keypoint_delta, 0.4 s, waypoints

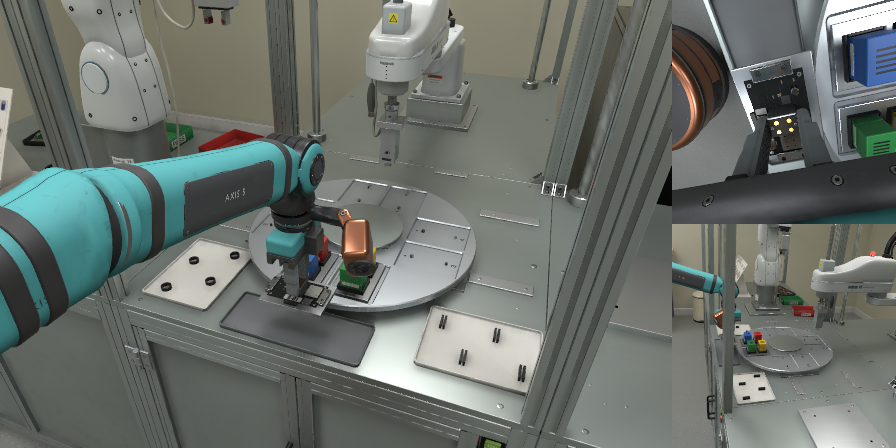R -67 544 665, 0 100 0, 37 -1 93, 27. Base. Camera 647, 0 54 84, 100 0 0

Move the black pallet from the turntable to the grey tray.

R492542494504500511496500489 B500500500
